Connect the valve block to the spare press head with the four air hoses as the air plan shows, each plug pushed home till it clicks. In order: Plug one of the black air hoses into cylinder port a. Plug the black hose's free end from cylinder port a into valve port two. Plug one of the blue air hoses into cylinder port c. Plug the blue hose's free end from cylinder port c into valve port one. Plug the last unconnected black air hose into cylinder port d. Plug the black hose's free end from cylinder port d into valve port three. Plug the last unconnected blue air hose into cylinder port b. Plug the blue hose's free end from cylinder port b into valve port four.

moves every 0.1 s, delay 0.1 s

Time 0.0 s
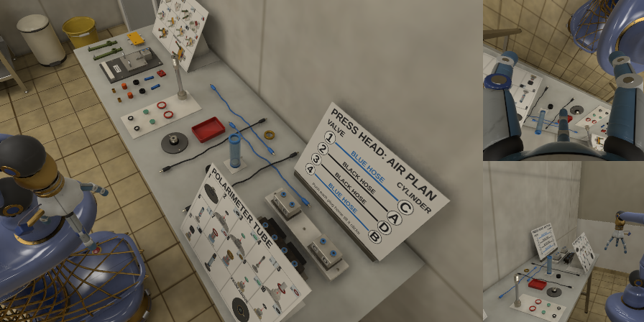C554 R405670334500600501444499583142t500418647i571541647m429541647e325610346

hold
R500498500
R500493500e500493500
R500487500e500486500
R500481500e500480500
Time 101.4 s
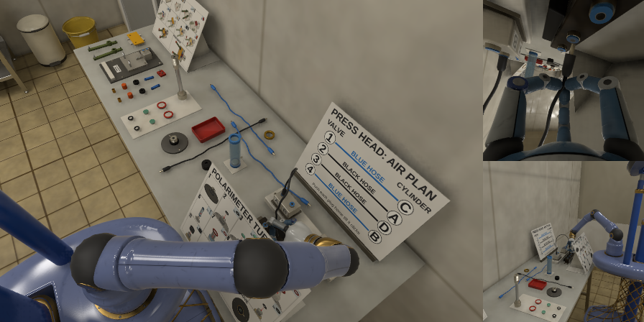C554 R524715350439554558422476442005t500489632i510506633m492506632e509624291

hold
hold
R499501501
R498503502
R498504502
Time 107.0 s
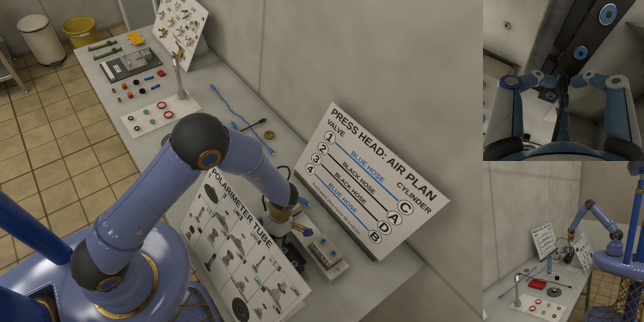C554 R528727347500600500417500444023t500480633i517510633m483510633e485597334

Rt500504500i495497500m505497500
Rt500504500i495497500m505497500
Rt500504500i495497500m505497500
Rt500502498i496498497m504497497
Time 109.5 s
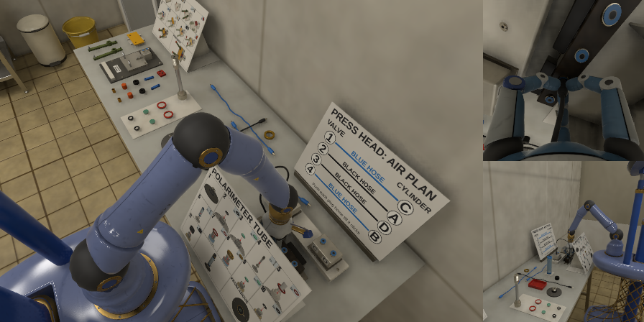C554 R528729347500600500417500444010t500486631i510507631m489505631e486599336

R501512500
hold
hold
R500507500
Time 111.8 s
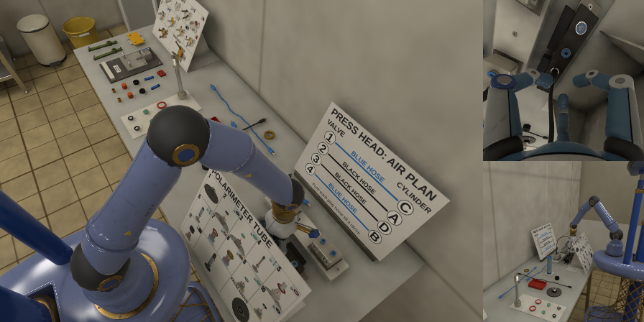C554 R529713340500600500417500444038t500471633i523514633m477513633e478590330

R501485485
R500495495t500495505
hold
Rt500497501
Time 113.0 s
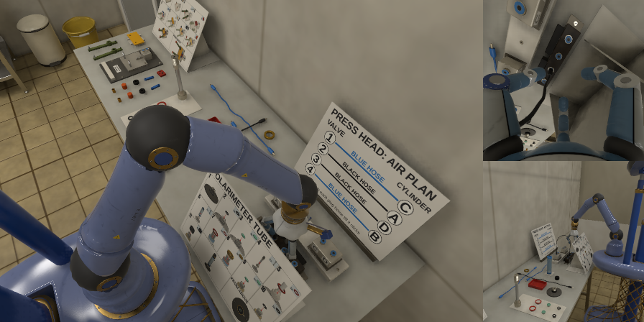C554 R533698334500600500418500443057t500463640i531518638m469518638e473584325

R514452505500491500500i491495497m509495497
R510450507499487500500i495497499m505497499
R507449510499483500500t500502500i495497500m505497500
R504450513500480500500t500504500
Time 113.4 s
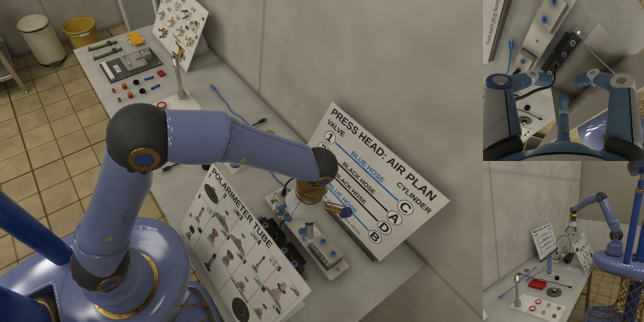C554 R539678337500600500427500432036t500473632i522512633m478513633e468580322

R501455517500477501500t500500501i499500499m501499499
R498461522500476501500t500502498i494496497m506496497
R494471529500475501500t500502500i499500500m501500500
R490480536500473500500t500503499i498499499m502499499
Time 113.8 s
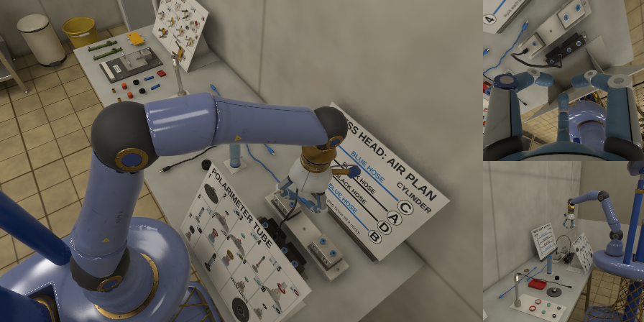C554 R539660345500600500453500411028t500475632i518510631m482510631e464578321

R486489542500471500500t500505498i495497497m505497497
R483496547500470500500t500501500i501500500m499500500e501502507
R481499550500469501500i503501502m497501502e502504509
R481500550501470501500t500499502
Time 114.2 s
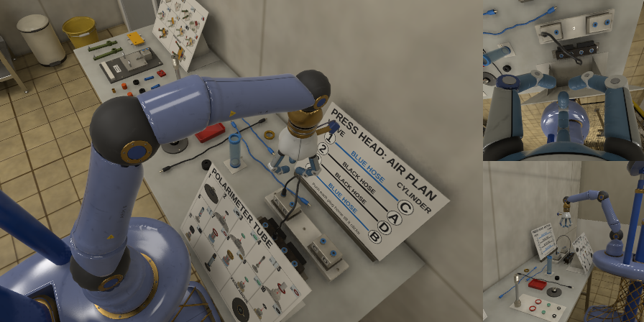C554 R532656363500600499495499400022t500479631i516509630m484509630e463579323

R481500550501470500500
R482500549501470500500m499501500
R481500550501469500500
R483500547501472500500
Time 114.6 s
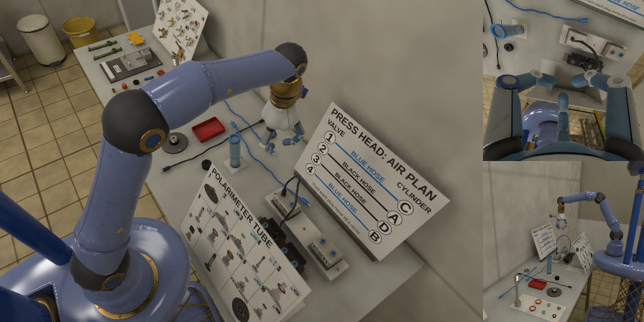C554 R524655384500600500539500408028t500478633i519511633m481511633e464581330

R489500529500482500500
R496500510
hold
hold
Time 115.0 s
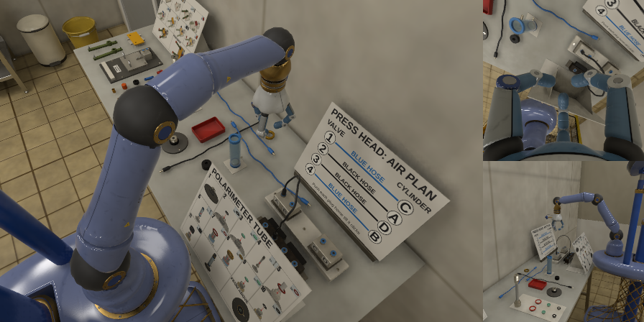C554 R520655395500600499558499419028t500478633i519511633m481511632e465584336

hold
R500500499 B500505502
B500515507
B500525511
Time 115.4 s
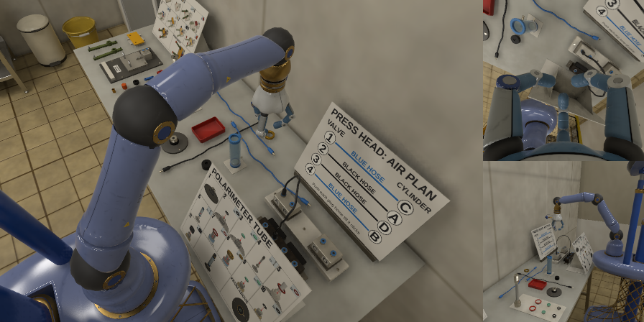C554 R519655396500600500558500419028t500478633i519511633m481511632e465584336

R498500503500500500500 B500534515
B499540518
B499544520
B499544520
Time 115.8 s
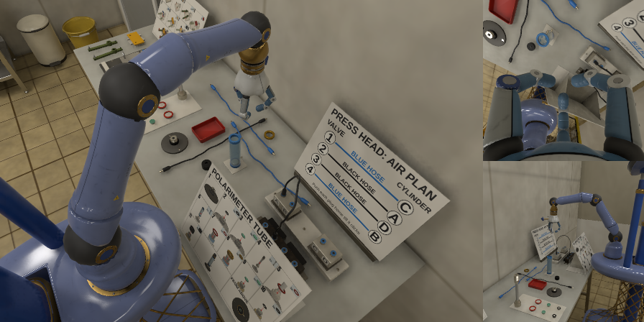C554 R506656414500600500562500422028t500478633i519511633m481511632e456584349

B500542518
B500537516
B500530513
B500520509
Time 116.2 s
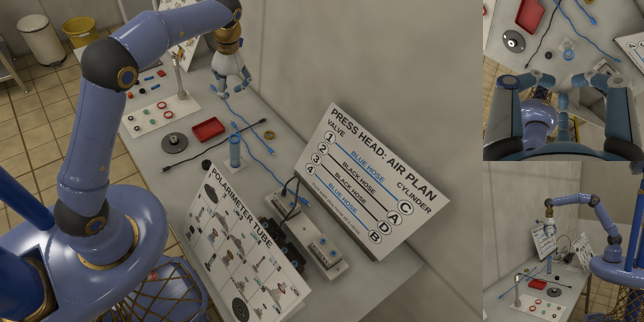C554 R491656433500600500566500425028t500478633i519511633m481511632e444584366

B500510505
R502500498
hold
hold
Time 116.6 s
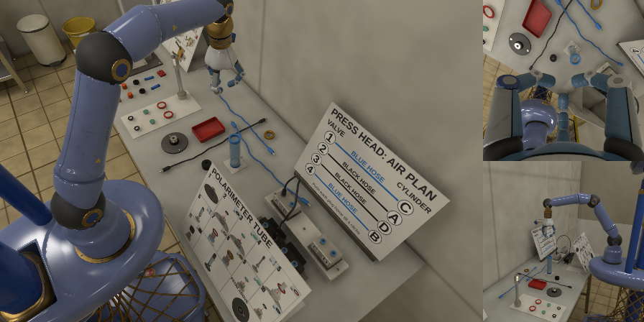C554 R487656437500600500567500426028t500478633i519511633m481511632e440584371

hold
hold
R505516518501498501500
R510533536503495501500
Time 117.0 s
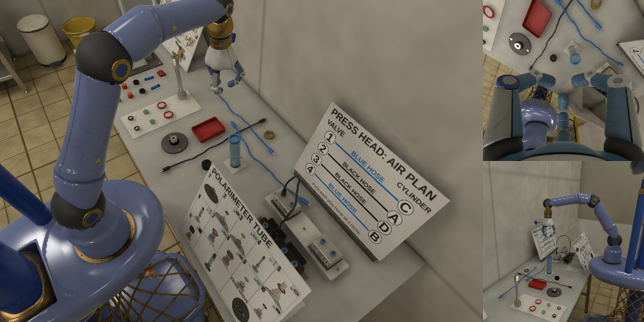C554 R487656437500600500567500426028t500478633i519511633m481511632e440584371

R512541546504494501500
R511541545504495501500
R511541541504495501500
R511545538504494501500
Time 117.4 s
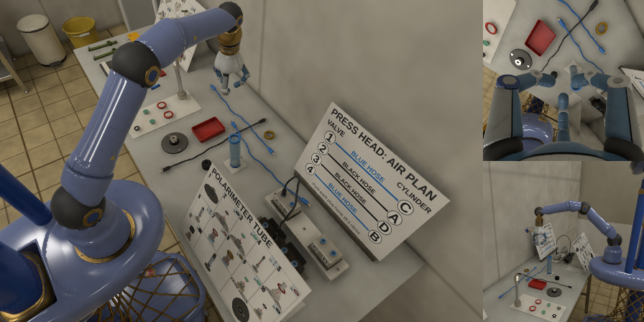C554 R492673456497600504573505431028t500478633i519511633m481511632e448597384

R508550529504494501500
R504555519504495501500
R502558512
R501560509502499500500
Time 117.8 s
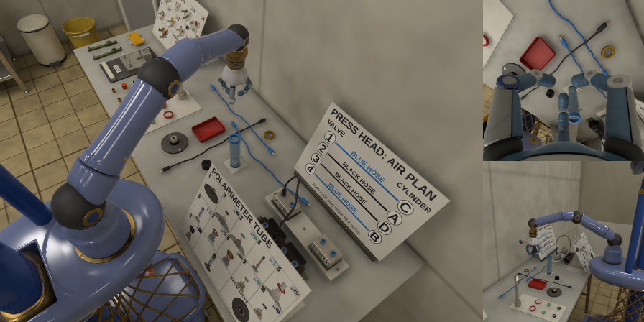C554 R494695467494600507578509438028t500478633i519511633m481511632e455614394

R500560505
R499560502502500499500
R498554500
R498547499
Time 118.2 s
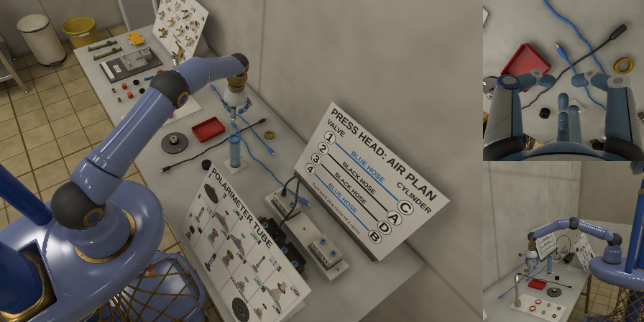C554 R494720469495599509578510438028t500478633i519511633m481511632e458626399

R499536499
R500524500
R500512500
hold
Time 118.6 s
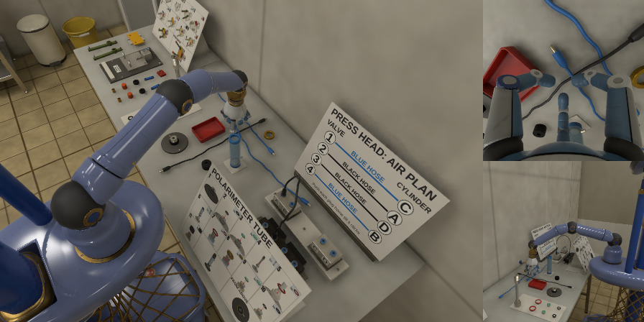C554 R494734468495599509578510438028t500478633i519511633m481511632e459634401

hold
hold
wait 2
R499499501
hold
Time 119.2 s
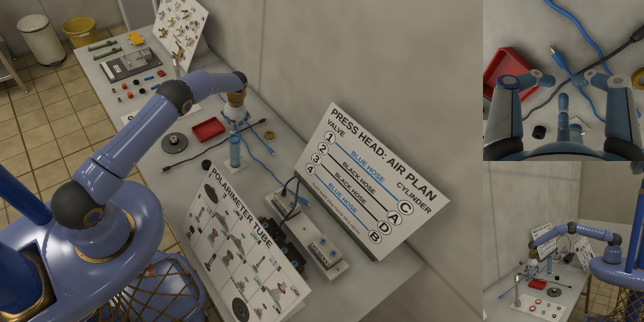C554 R494734469495599509578510438028t500478633i519511633m481511632e459635401

R499500500
hold
hold
R503507500500501500500
R506514499500502500500
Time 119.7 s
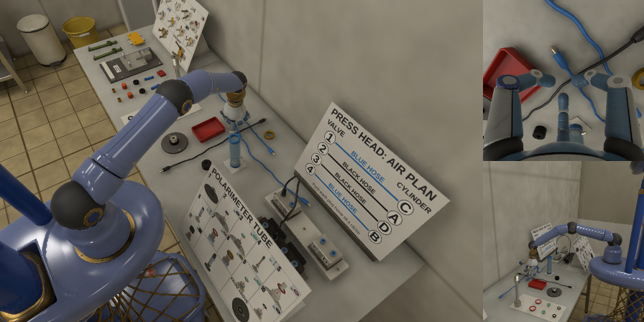C554 R493734469495599509578510438028t500478633i519511633m481511632e459635401

R505516498500502500500
R503512499500502500500
R501510499
R500508500
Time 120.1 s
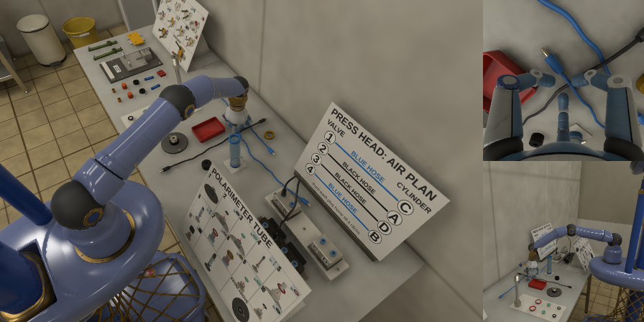C554 R495740468495599509576510436028t500478633i519511633m481511632e460640402

R500505500
hold
hold
hold
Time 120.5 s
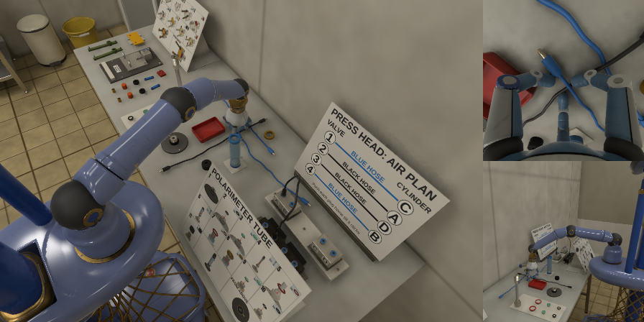C554 R495742468495599509576510436028t500478633i519510632m481511632e460641402

R499501500i500501501
R499499500
R499498500500498500500
R499498501499491499500
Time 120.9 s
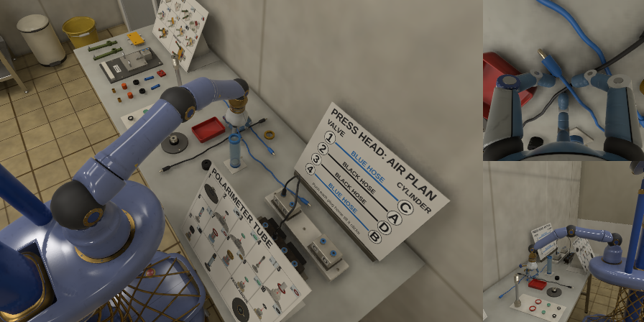C554 R495742468496599509576509436028t500478633i519511633m481511632e460641402

R500499501499485498500
R500502501499488499500
R500503500
hold
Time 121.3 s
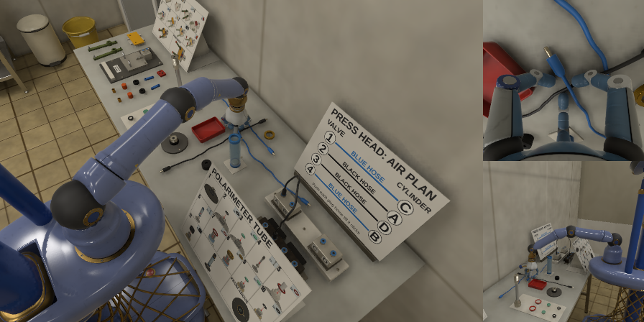C554 R495742469496600507585507448028t500478633i519511633m481511632e460642402

Rt500503500i497498500m502499501
Rt500505500i495497500m504498501
Rt500505500m504498500
Rt500504500i495497500m505497500
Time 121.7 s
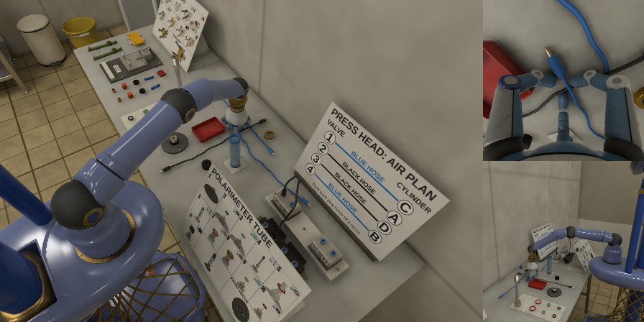C554 R495742469496600507586507449024t500480633i517510633m482510633e460643402

Rt500504500i495497500m505497500
Rt500504500i495497500m505497500
Rt500504499i495497499m505498499
Rt500504500m505498499
